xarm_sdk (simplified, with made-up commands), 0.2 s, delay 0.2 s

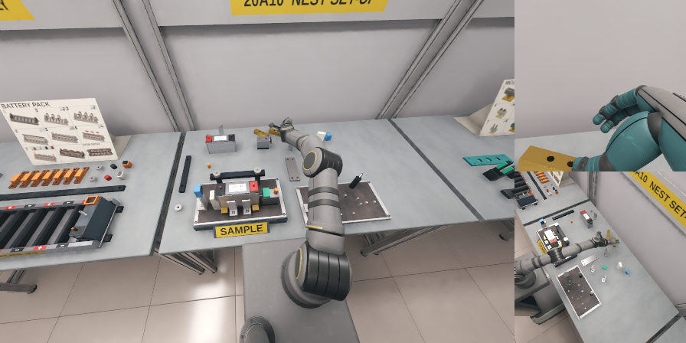R 781 -62 78, 59 22 -77, 67 -67 32, 42, tips 13 12 104, 18 67 105, 3 66 105. Base. Head -6 53. Camera 15 151 690, 60 -6 -80, -10 -100 0
arm.set_servo_cartesian([780.8, -62.2, 78.3, 157.3, -33.1, 57.9])
arm.set_gripper_position(440)
arm.move_thumb(12.7, 12.1, 104.2)
arm.move_index(17.8, 66.6, 105.5)
arm.move_middle(3.3, 66.4, 105.5)
base.move(0.0, 0.0, 0.0)
head.move(-5.6, 52.7)

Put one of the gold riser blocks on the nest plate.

arm.set_servo_cartesian([804.6, -46.8, 61.2, 155.1, -34.8, 58.3])
arm.set_gripper_position(442)
arm.move_thumb(12.8, 12.4, 104.2)
arm.move_index(17.8, 66.7, 105.5)
arm.move_middle(3.4, 66.3, 105.4)
base.move(0.0, 0.2, 0.0)
